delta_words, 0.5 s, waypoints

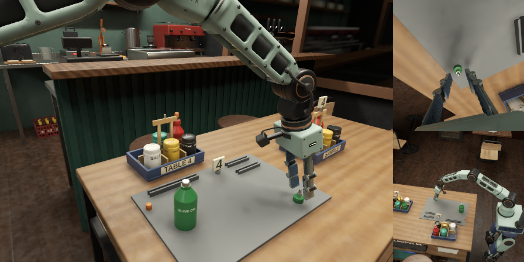R 280 358 528, 28 96 10, -33 0 94, 41. Base. Camera 416, 1 37 93, 100 -2 0

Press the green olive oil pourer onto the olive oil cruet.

R down 23 away 1 tipaway 0 B500500500
